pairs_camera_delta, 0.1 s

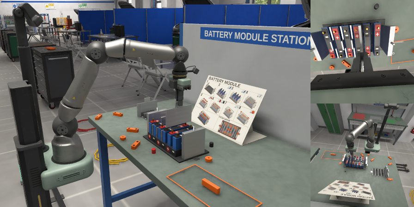R 112 -3 1309, 1 95 31, 53 26 -81, 6. Base. Camera 634, -2 -95 -31

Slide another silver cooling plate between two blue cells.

position x=+1 y=+15 z=+4 rotation rx=-0.1 ry=+0.0 rz=-0.1 grip=-6 | base forward=+0 left=+0 turn_left=+0.0
